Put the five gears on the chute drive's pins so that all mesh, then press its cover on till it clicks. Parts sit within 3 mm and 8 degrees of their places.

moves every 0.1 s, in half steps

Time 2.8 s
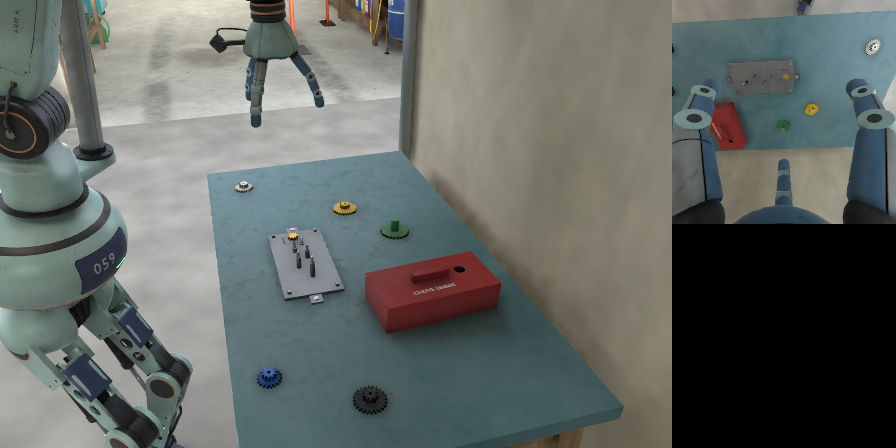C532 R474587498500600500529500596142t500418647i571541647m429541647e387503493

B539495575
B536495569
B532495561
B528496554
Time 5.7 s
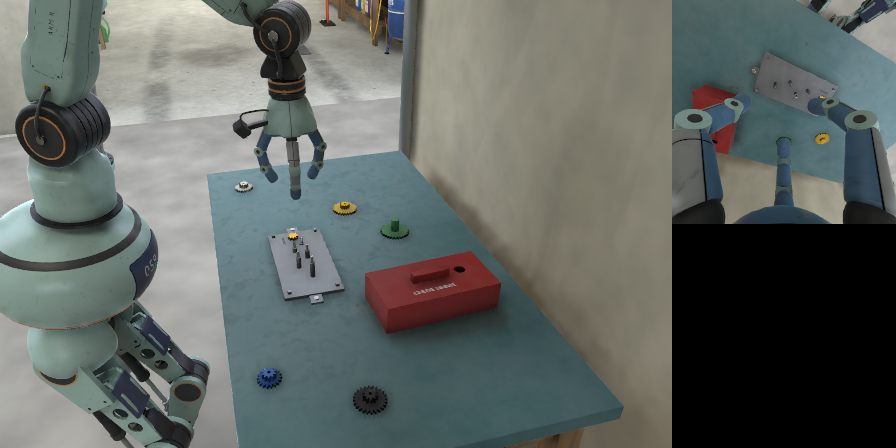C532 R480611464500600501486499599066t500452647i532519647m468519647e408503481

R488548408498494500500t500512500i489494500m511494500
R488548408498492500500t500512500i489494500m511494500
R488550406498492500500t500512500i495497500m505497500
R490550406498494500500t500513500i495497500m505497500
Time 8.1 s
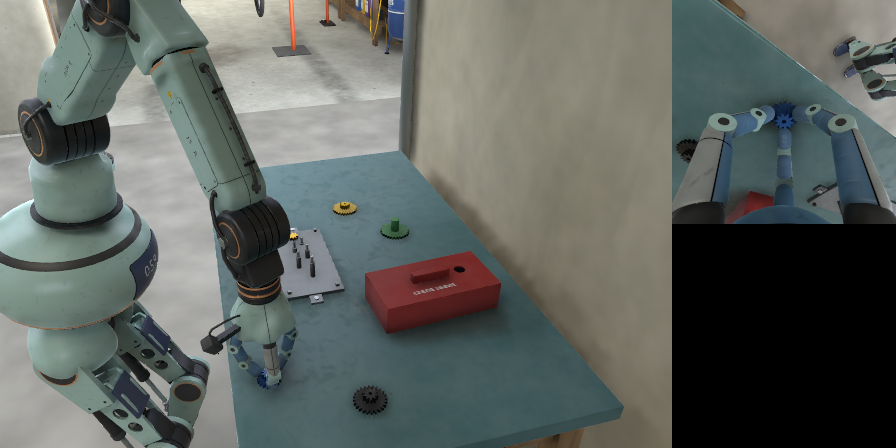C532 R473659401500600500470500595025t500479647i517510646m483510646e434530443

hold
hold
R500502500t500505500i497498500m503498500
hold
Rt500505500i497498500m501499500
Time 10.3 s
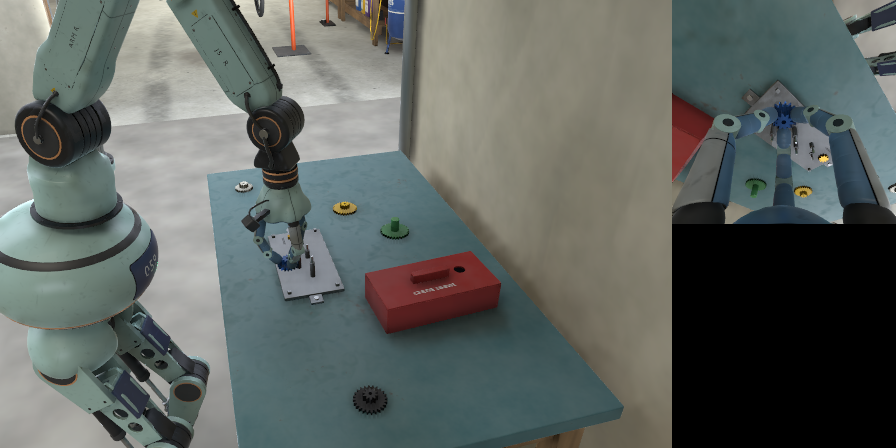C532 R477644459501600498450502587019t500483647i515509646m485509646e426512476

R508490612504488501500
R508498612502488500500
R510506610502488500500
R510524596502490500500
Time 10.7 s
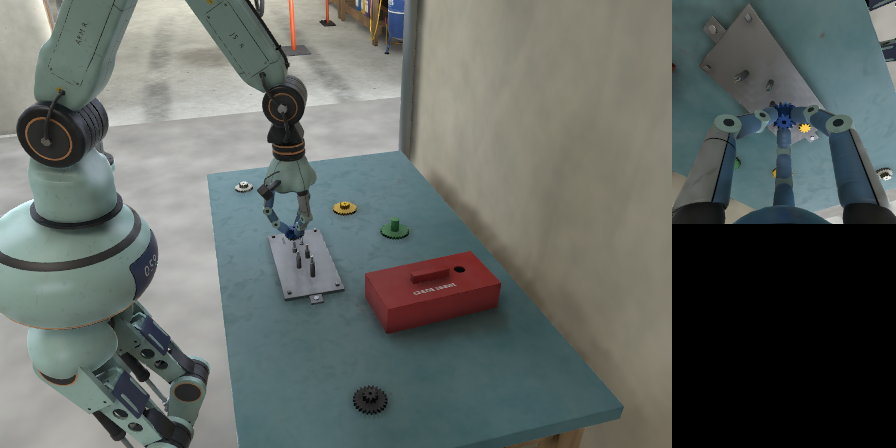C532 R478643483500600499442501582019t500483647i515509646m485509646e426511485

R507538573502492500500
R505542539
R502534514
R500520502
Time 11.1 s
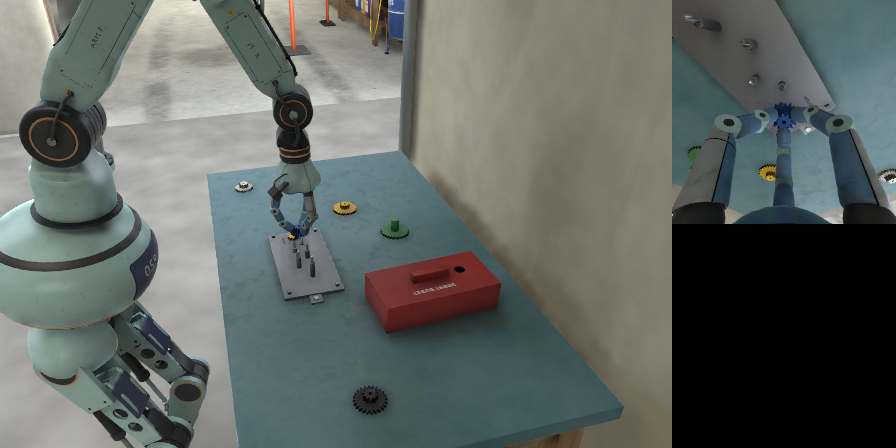C532 R479651494500600499440501580019t500483647i515509646m485509646e432515490

hold
Rt500504498i495496497m504499499
hold
R500500498
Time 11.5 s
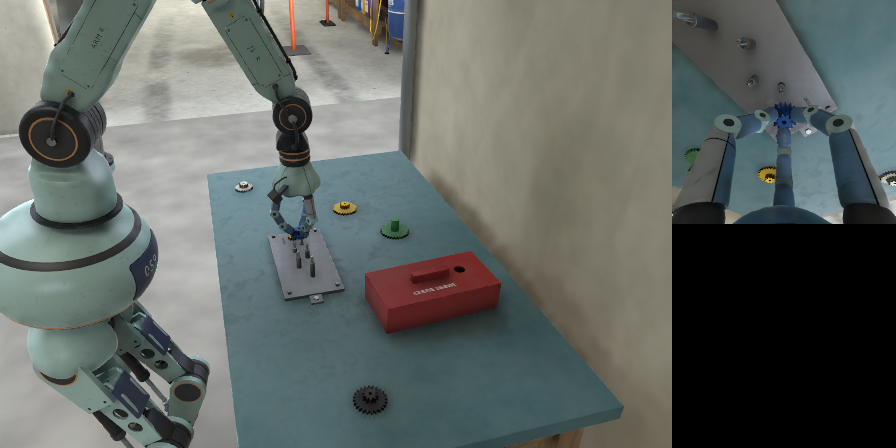C532 R479652494500600499440500580019t500483646i515509646m485509646e432516490

R504502497498496500500t500503499i496497498m504499499
R507504495496494501500t500502499m503500499
R504506497
R502510500m503499499
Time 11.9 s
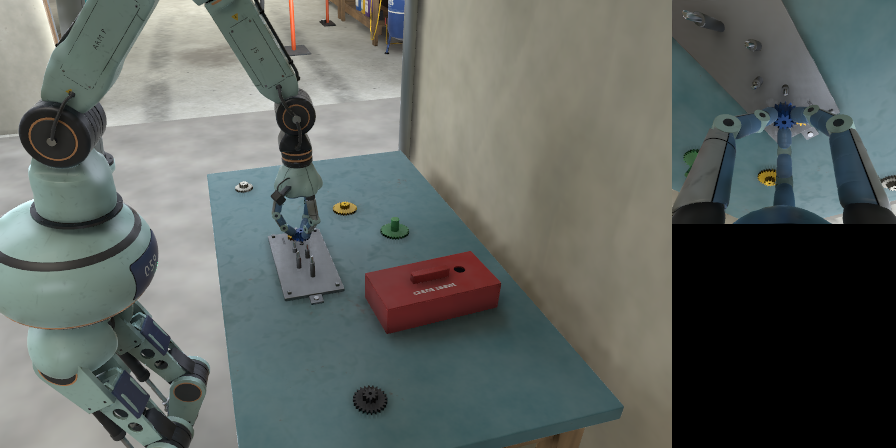C532 R480653493499600498437501578019t500483646i515509646m485510646e434516490

R500510500
R500510500
R500510500
R500510500
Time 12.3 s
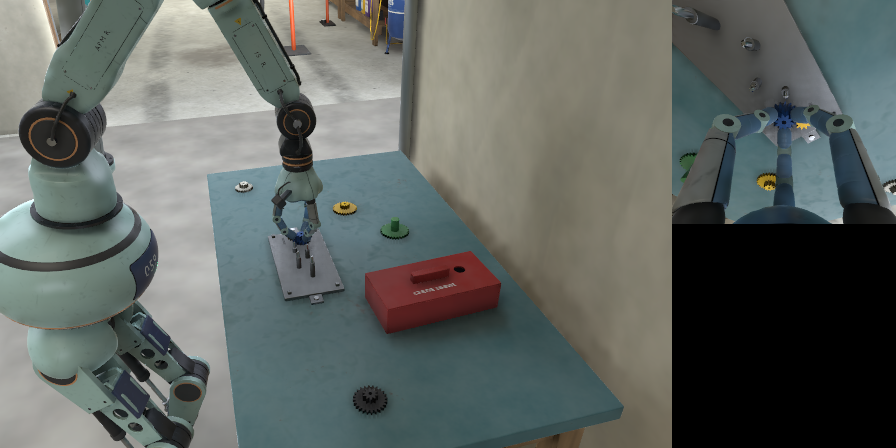C532 R480655493499600498437501578019t500483646i515509646m485510646e435518490

R500508500
R500506500
R500504500
hold
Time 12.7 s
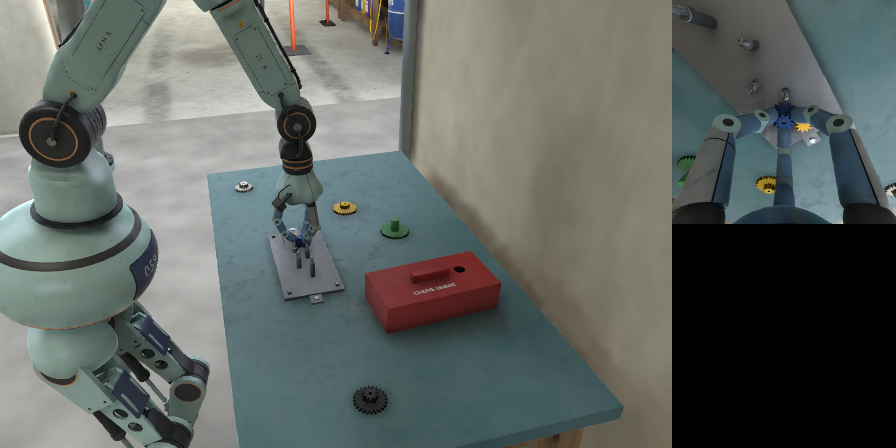C532 R480656493499600498437502578019t500483646i515509646m485510646e436518490

hold
Rt500501499i498499499m501499499
Rt500501500i499500500m501500500
Rt500498500i502501500m498501500
hold
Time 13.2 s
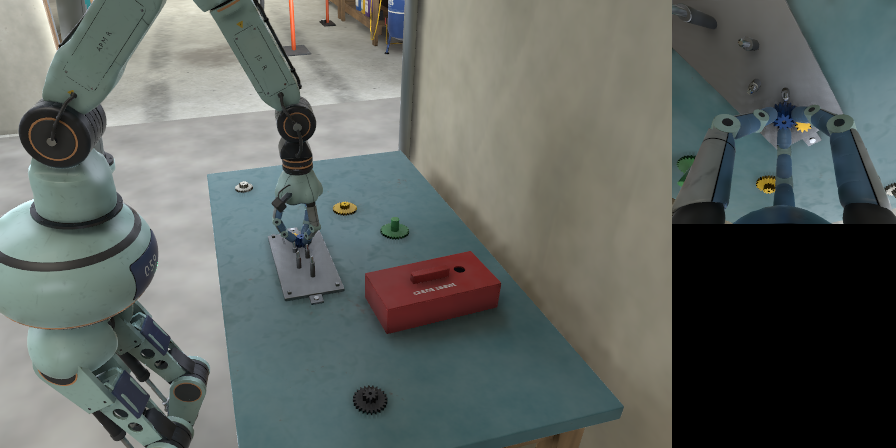C532 R480656493499600498437502578021t500482647i516510646m484510646e436518490

R500494500
R498484504
R487478521500504500500t500499500
R469478548500512500500
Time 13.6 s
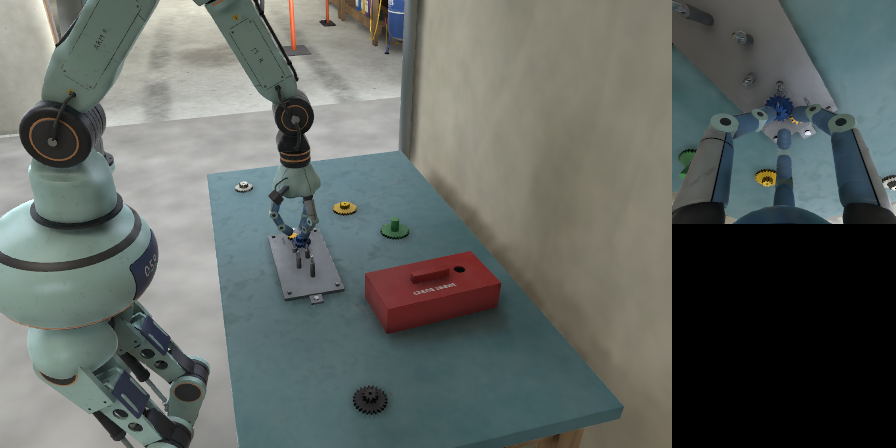C532 R478653496499600498439502580024t500480646i517510646m483510646e434516491

R456482571500516500500t500499500
R451488584502518498500
R446492588502520498500
R444494592502520500500
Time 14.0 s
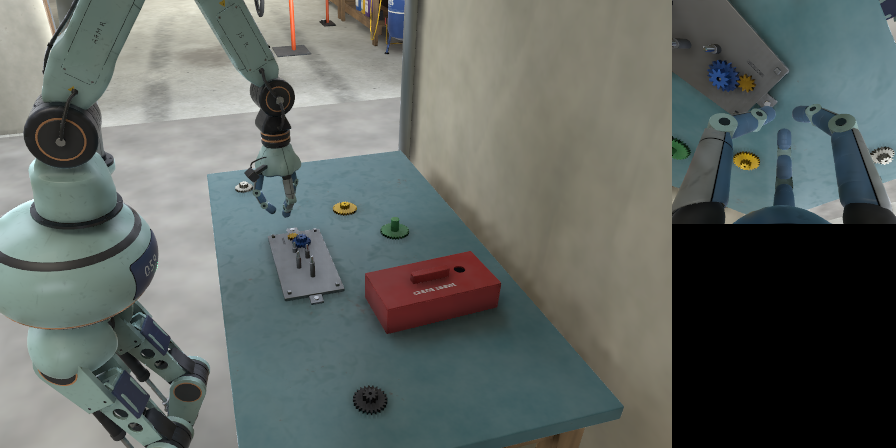C532 R467650514500600498451502587024t500480646i517510646m483510646e427512498

R444498592502520502500
R444498592502520500500
R444498592504520501500
R443500593504522501500
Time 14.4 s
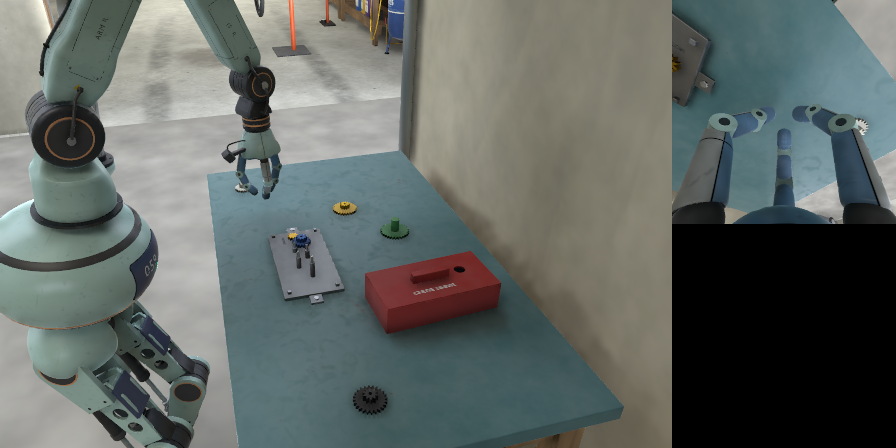C532 R455650534500600499465501594024t500480646i517510646m483510646e421511507

R446502592502522500500
R446502592502520500500
R446506590504518501500
R451510580504518501500
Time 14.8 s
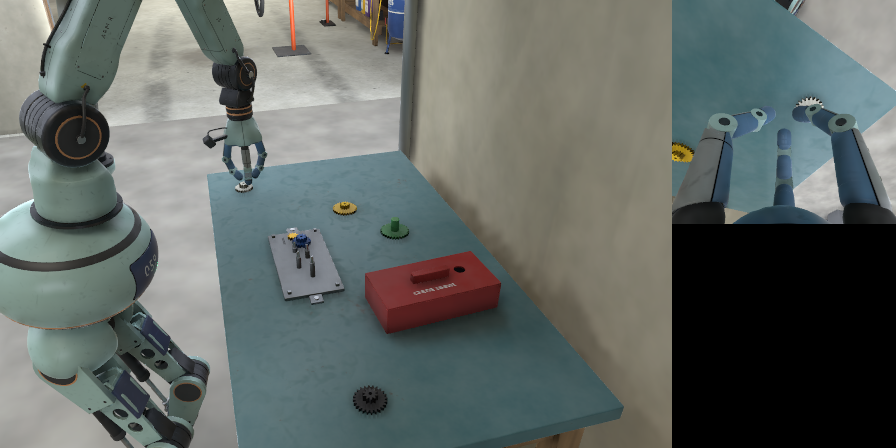C532 R443650553501600499479501598024t500480646i517510646m483510646e417512516

R464514562504514502500
R477516537502508502500
R490514517
R497508506
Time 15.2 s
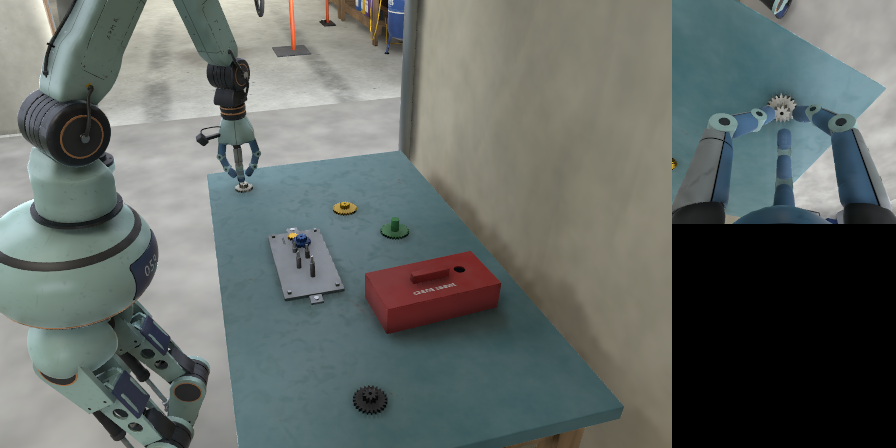C532 R439653560500600499485501599024t500480646i517510646m483510646e417515523

R500502502502500500500
hold
hold
R502510498
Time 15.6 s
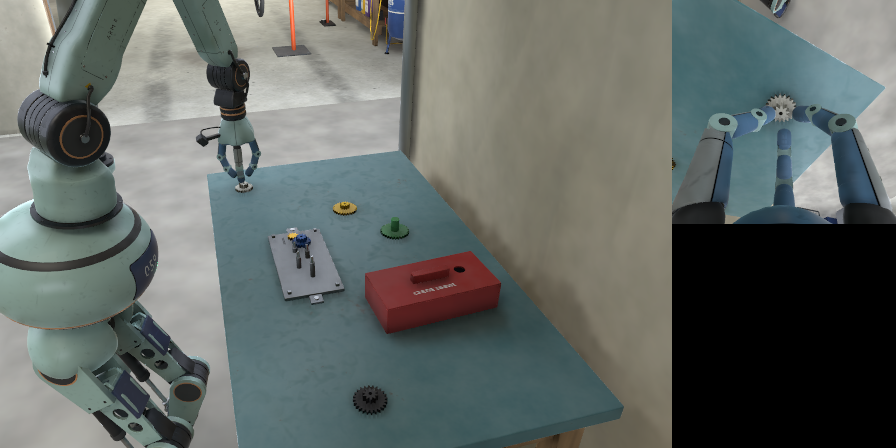C532 R439654561500600500485500599024t500480646i517510646m483510646e417515523

R504518497
R504522497
R502522498
R502516500
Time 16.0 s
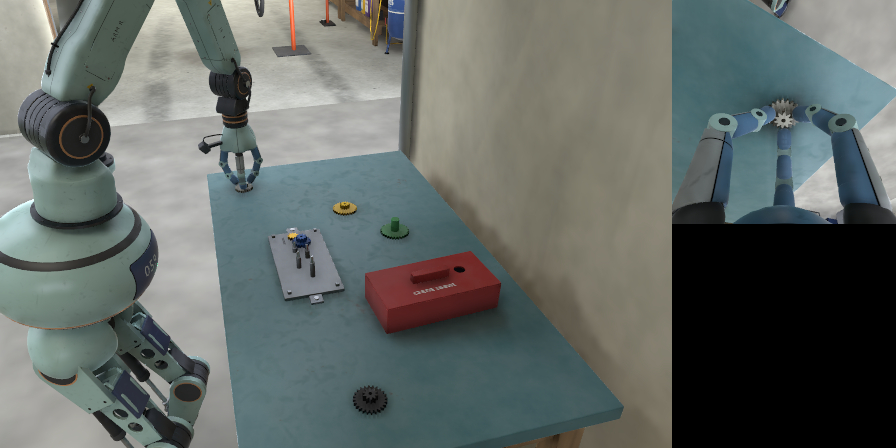C532 R440658560500600500485500599024t500480646i517510646m483510646e420517525

R502510500
hold
R500502500
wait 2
Rt500504500i497498500m503498500
hold
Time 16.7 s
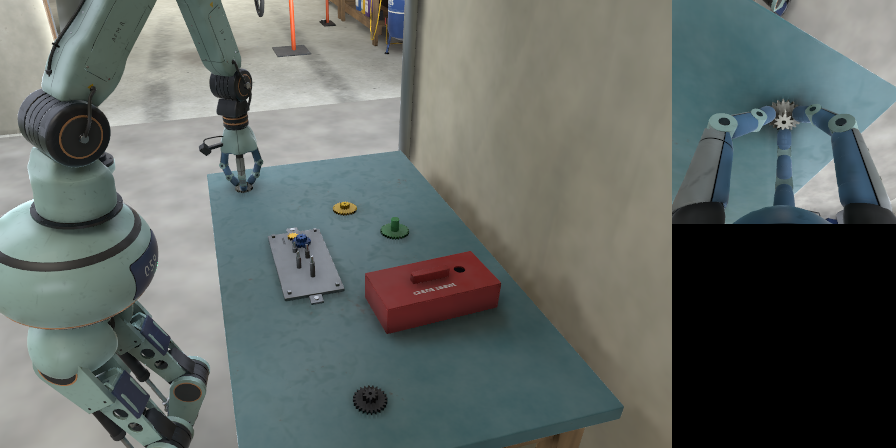C532 R440659560500600500485500599023t500480646i517510646m483510646e420518526

Rt500504500m503498500
Rt500500499i500501500m500499500
Rt500503499i496498498m504497498
Rt500504498i495497497m505496497
R501496496500502500500i495497498m505497498
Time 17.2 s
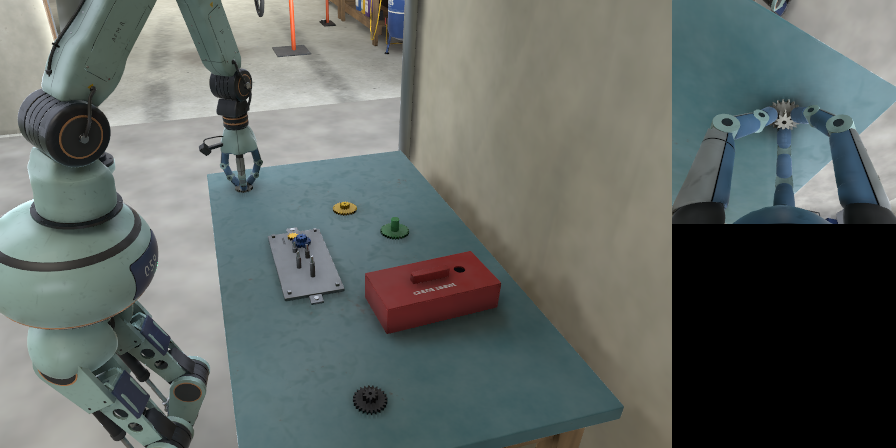C532 R440659560500600500485500599019t500482646i515509646m485509646e420518526

R503482492
R514474472500506500500
R530472441500514500500
R541476417500518502500
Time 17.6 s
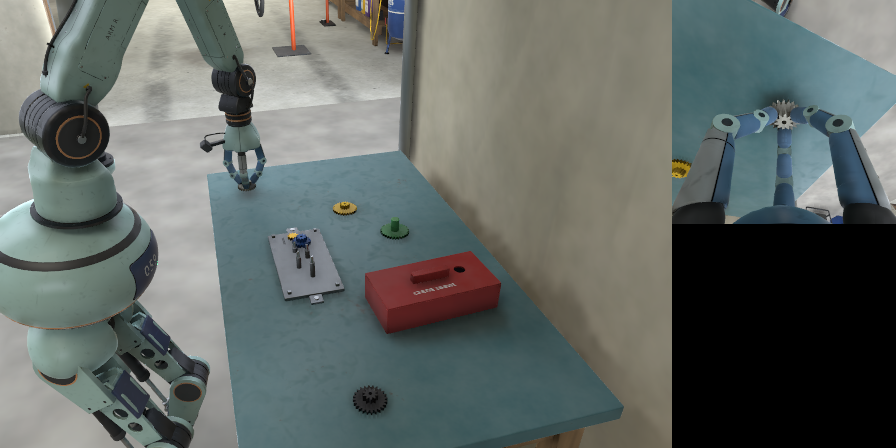C532 R444654551500600501492499600019t500482646i515509646m485509646e419514520

R547478405500520500500
R547482401498522500500
R550484398498524500500
R551484400498522500500
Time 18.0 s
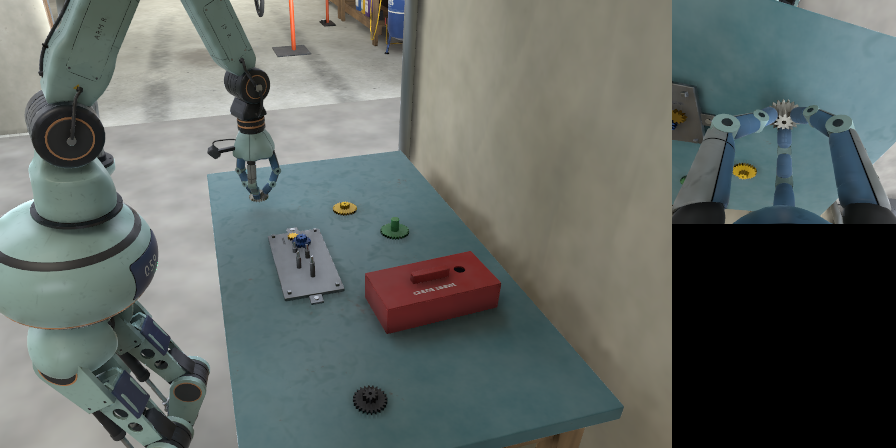C532 R455650530500600501509499600019t500482646i515509646m485509646e421511506

R549486400498522500500
R552488398498524500500
R552488396498524500500
R552490398498522500500
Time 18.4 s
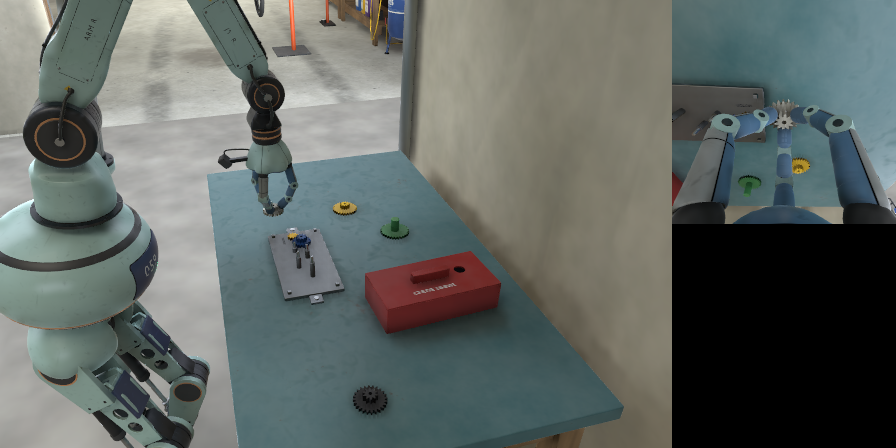C532 R466647508500600501525499597019t500482646i515509646m485509646e422510496

R550492398498522500500
R549498403498522500500
R543502415498518500500
R532508438498514498500
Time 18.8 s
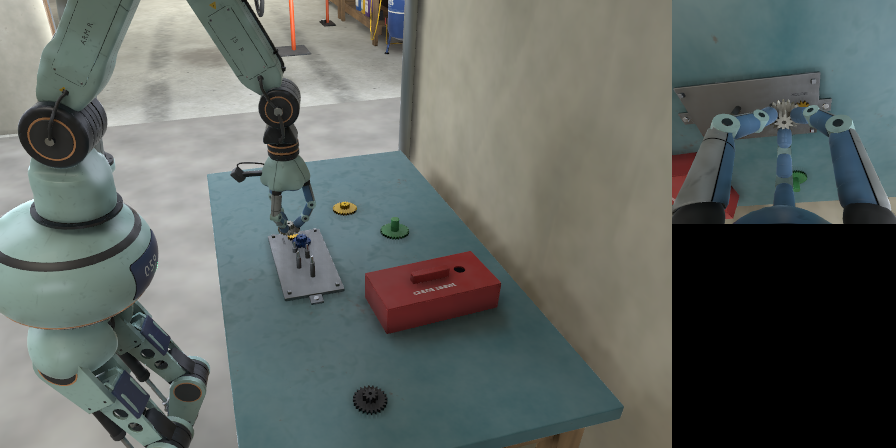C532 R475647489500600501539499592019t500482646i515509646m485509646e426511487

R517518466
R506518487498504500500
hold
R502502500498500500500
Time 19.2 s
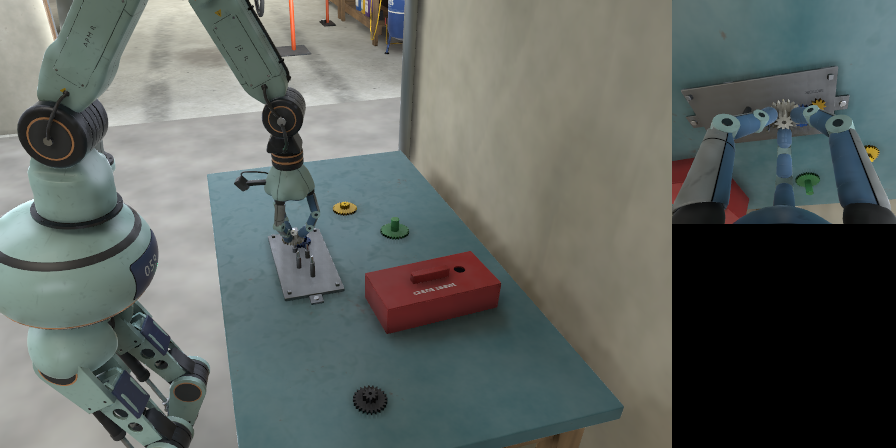C532 R477649486500600501542500591019t500482646i515509646m485509646e429513486

R500500500
hold
R500502500
R502508502498502498500i497497499m504496498
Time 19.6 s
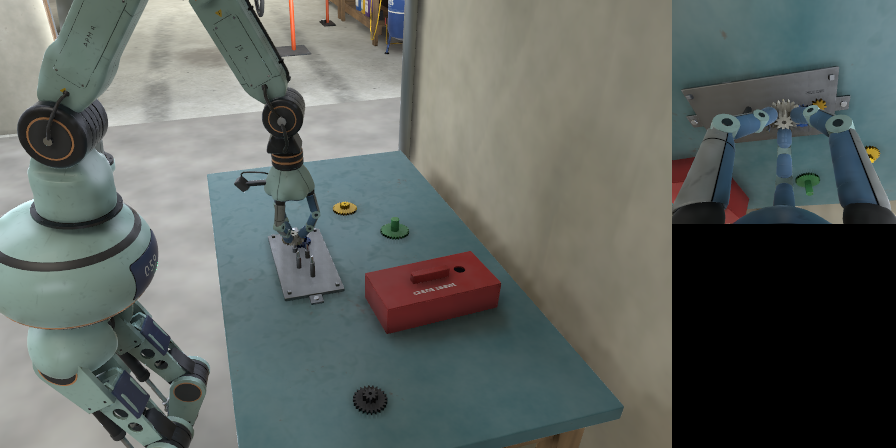C532 R477650486500600500542500591019t500482646i515509646m485509646e429513486

R504510502
R502510502
R500510500
R500510500
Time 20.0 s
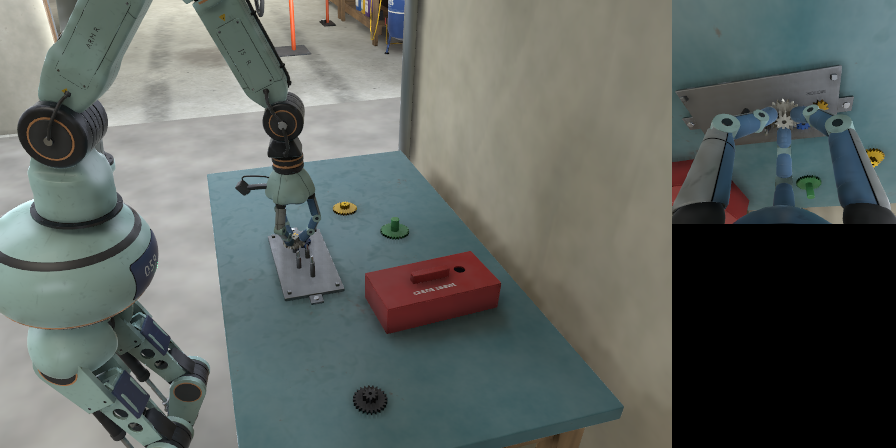C532 R477652486501600499542500591019t500482646i515508646m485509646e431514486

R500510500
R500510500
R500510500
R500508500
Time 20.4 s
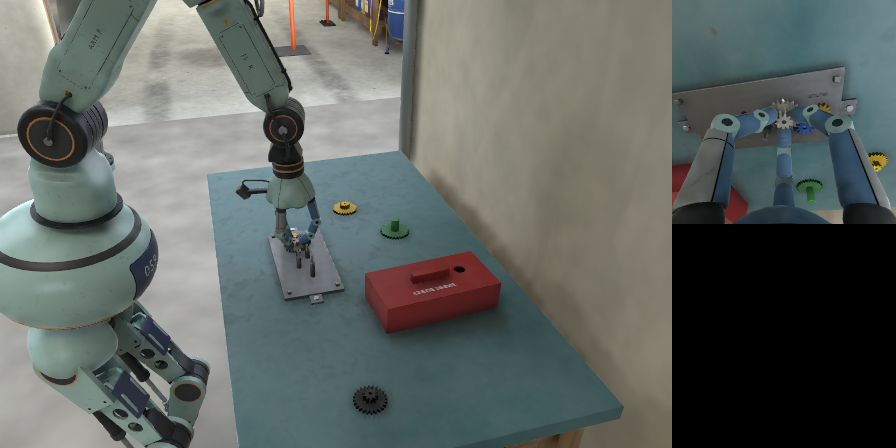C532 R477654486501600499542500591019t500482646i515508646m485509646e433516486

hold
hold
Rt500502499i498498499m502498499
Rt500501500i500500501m501500500
Rt500498500i502501500m498501500
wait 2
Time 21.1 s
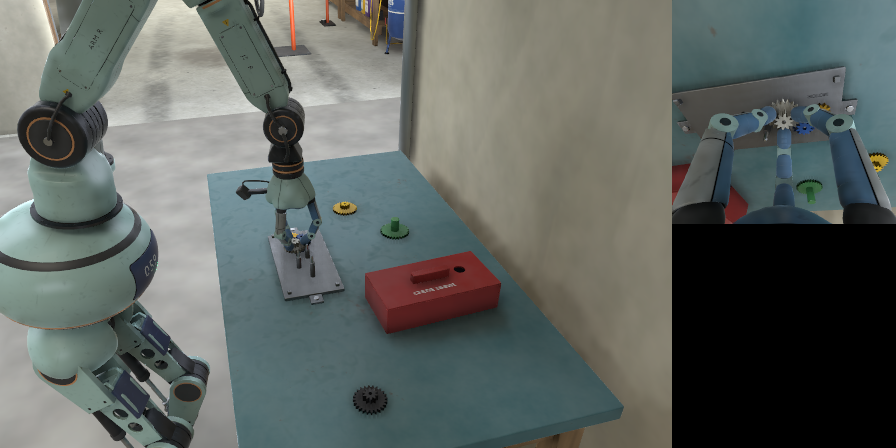C532 R477654486501600499542500591022t500481646i516509646m483510646e433516486

hold
R500494498
R500478498
R506460483500502500500i501501500
R516450456500504500500
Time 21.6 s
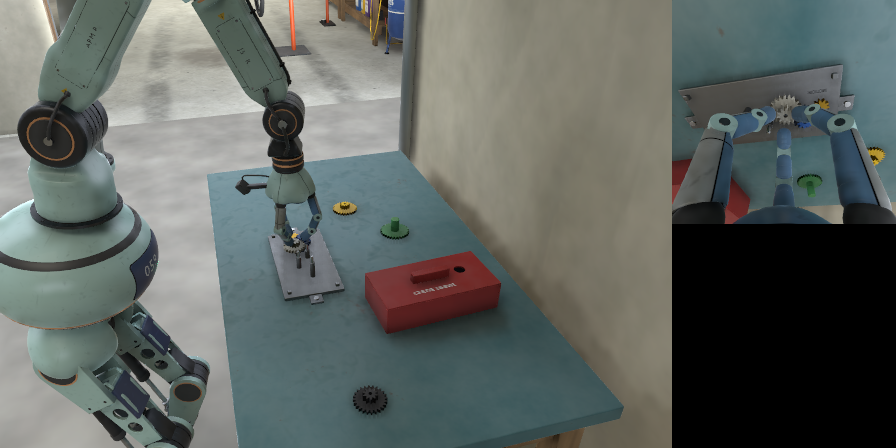C532 R478650484501600499543500590023t500480646i517509646m483510646e430514485

R526454427500506500500t500499500
R532470407500508500500
R535484398500508502500
R536492396500508502500
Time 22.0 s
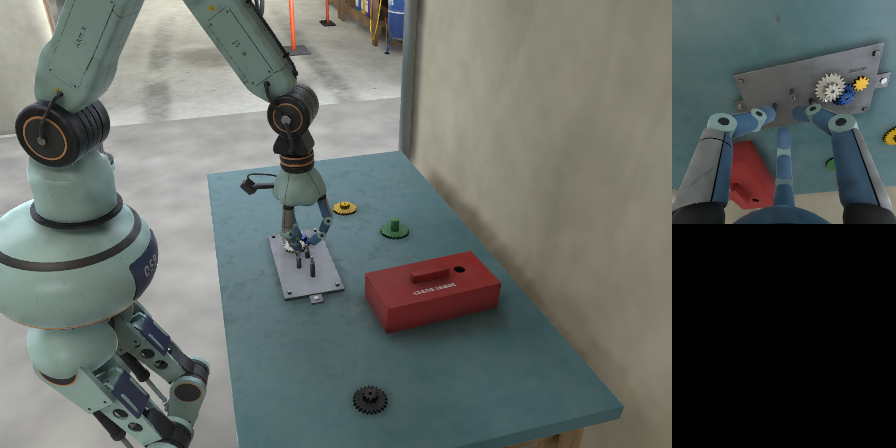C532 R484643466501600500547500588024t500480646i518510646m483510646e429513478

R536498396498508500500
R536500396498508500500
R536502394498508500500
R538504396498508500500
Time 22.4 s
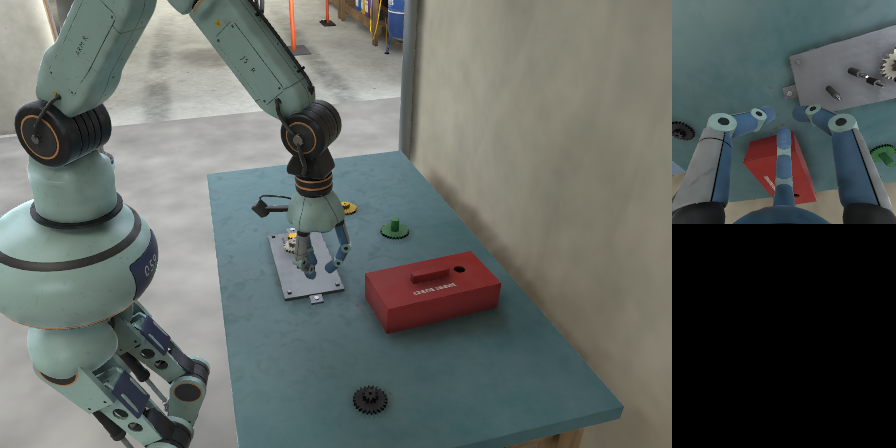C532 R492642443500600500552500585024t500479646i518510646m483510646e434519468

R538506396498508500500
R536508396500508500500
R536510396500508500500
R536512394498508498500
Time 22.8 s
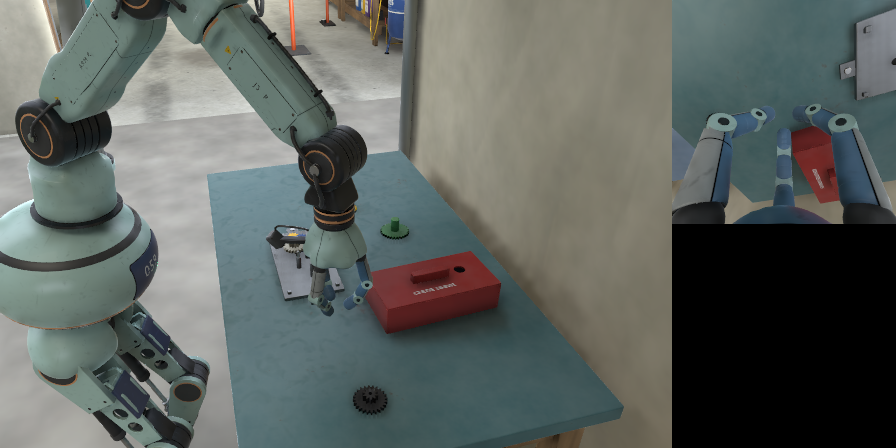C532 R500644421500600501557500582024t500479646i518510646m483510646e440529456

R536514396498508498500
R535516398498508500500
R535522402498508500500
R532526411498508500500
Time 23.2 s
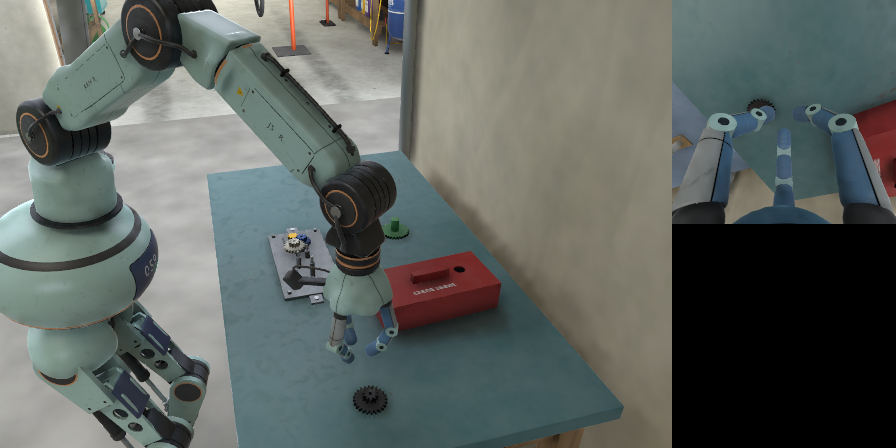C532 R508648398500600500562500578024t500479646i518510646m483510646e446543443

R523528434498506498500
R515528464
R506520485
R502510496
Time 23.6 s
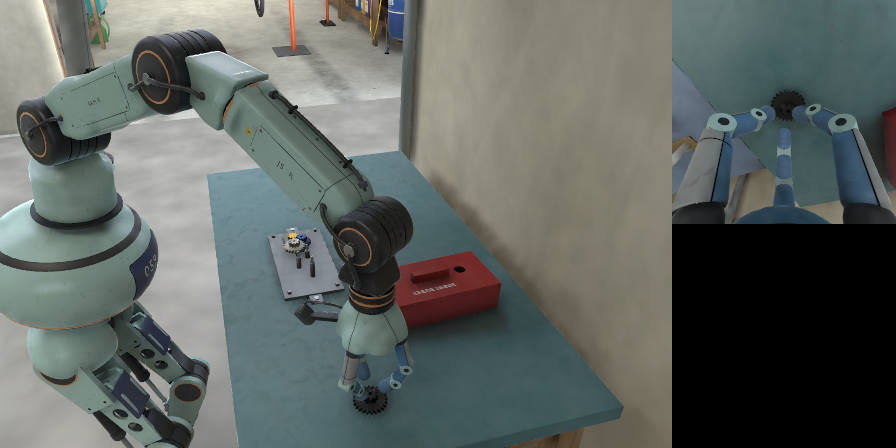C532 R511653389500600500564500577024t500479646i518510646m483510646e448554437

hold
hold
hold
R501502504500500502500
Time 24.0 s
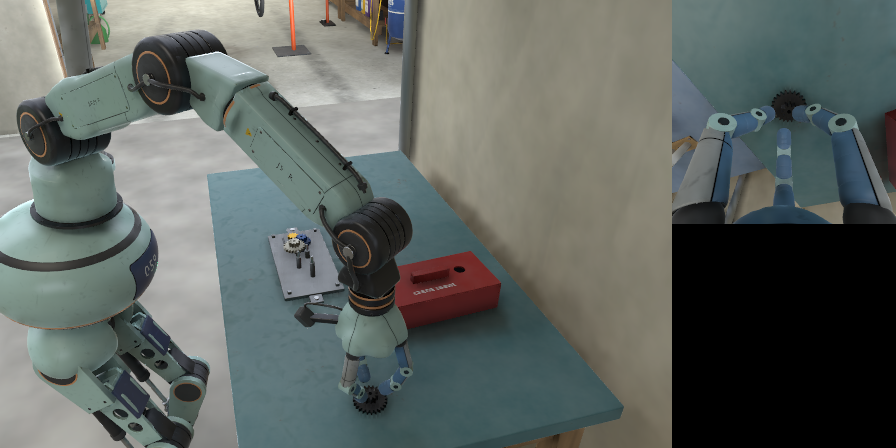C532 R511654389501600500564500577024t500479646i518510646m483510646e448554437

R501506508
R501512510
R501516508
R501520504
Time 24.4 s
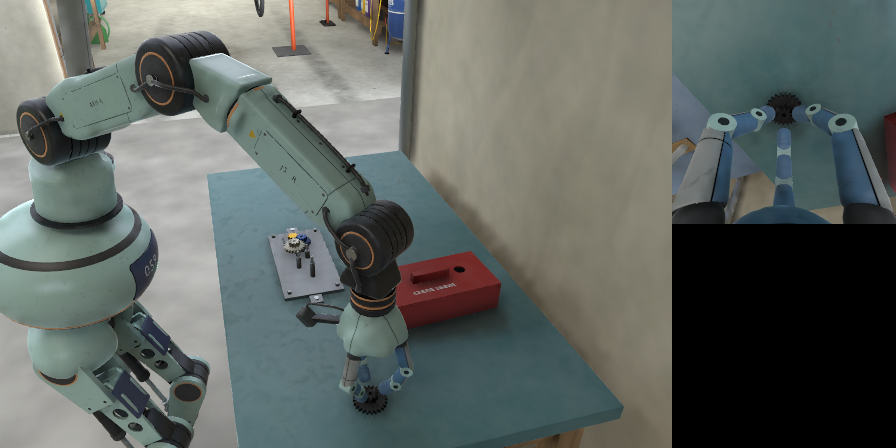C532 R511656391500600500564501577024t500479646i518510646m483510646e449555438

R500520500
R500516500
R500510500
hold
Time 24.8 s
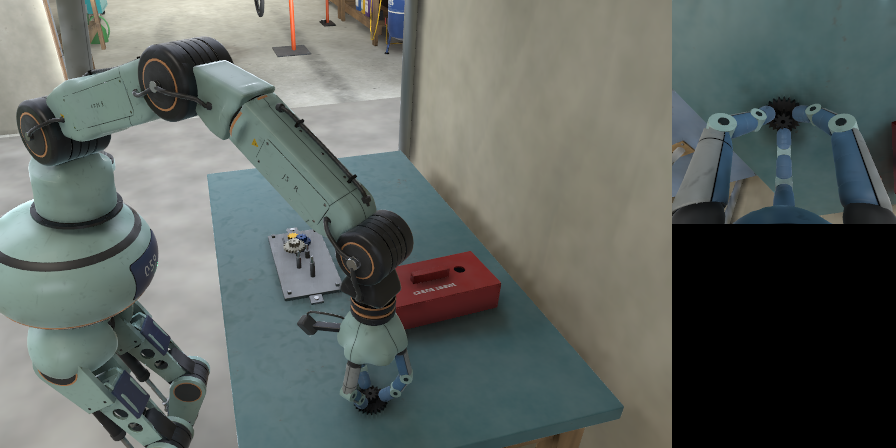C532 R511659391500600500564501577024t500479646i518510646m483510646e450557438

hold
Rt500504501i497498501m503498501
hold
Rt500502500i496498500m504498500
Rt500499500i495497500m501500500
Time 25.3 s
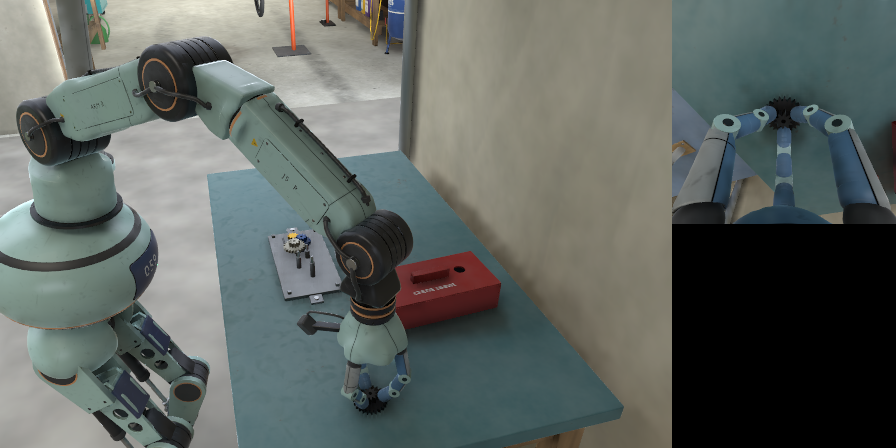C532 R511659391500600500564500577020t500480647i515508647m485509647e450556438

R500504500t500504498i497499498m503498498
Rt500508497i494497497m507496497
R500502500
R500488502
R497472508502502500500t500506498m506495497
R490458531500504500500
